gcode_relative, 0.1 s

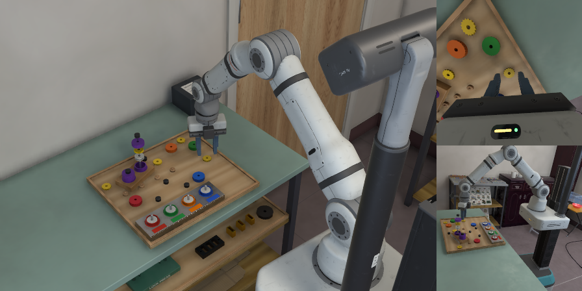R 658 -4 47, 0 0 -100, -43 -90 0, 38. Base. Camera -476 750 1161, 64 -45 -63, -57 -82 0

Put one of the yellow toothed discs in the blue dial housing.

G91 G1 X0.2 Y-0.2 Z-0.4
